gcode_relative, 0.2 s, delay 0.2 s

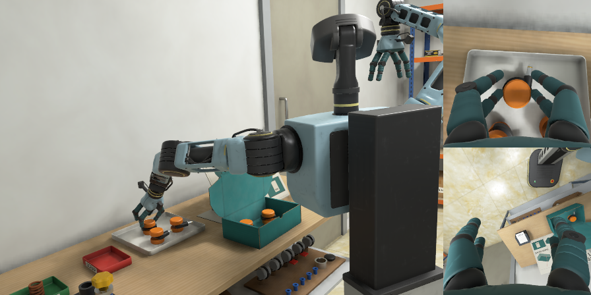R 284 -380 540, 0 0 -100, 0 100 0, 112, tips 19 -66 131, 19 66 131, -19 66 131, -19 -66 131. L 684 435 61, 49 24 -84, 45 -89 0, 42, tips 19 30 131, 19 -29 131, -19 -31 131, -19 31 131. Base. Camera -727 651 607, 91 -36 -20, -38 -92 -7

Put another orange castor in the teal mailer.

T2 G91 G1 X-17.7 Y-6.1 Z34.8 A-0.3 B1.0 C2.3 S43.0
T2 M100 (ring) 0.0 -0.9 0.2
